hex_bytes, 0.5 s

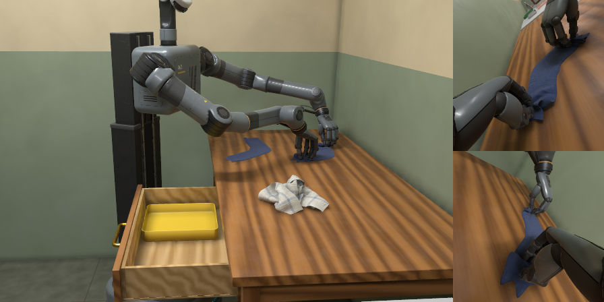R 333 558 1811, 2 100 1, 77 -2 64, 15, tips 16 24 124, 24 55 125, 6 56 125, -13 56 121. L 463 559 1997, 2 100 -3, -42 3 91, 0, tips 19 -45 119, 25 -60 124, 6 -58 124, -13 -53 121. Base. Camera 1376, 0 29 96, 100 -1 0

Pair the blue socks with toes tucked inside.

8018327FF800800800FFF7FE8718057EE7BF7FA8007A38038077B58027FE7DC7FA800800800FFB8007F480480080080080080D7FB800800800800800800
